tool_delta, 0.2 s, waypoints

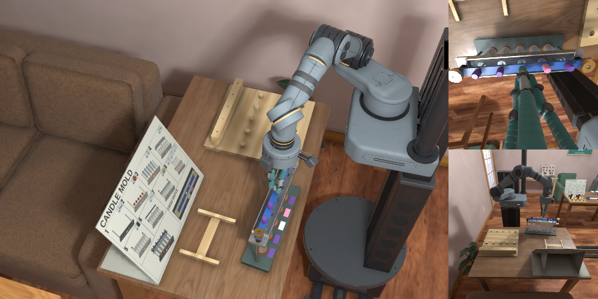R 142 1276 886, 0 100 -2, -30 2 95, 14. Base. Camera 1498, -1 78 62, 100 1 0

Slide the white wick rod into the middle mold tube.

R500500518500501500494 B500501500
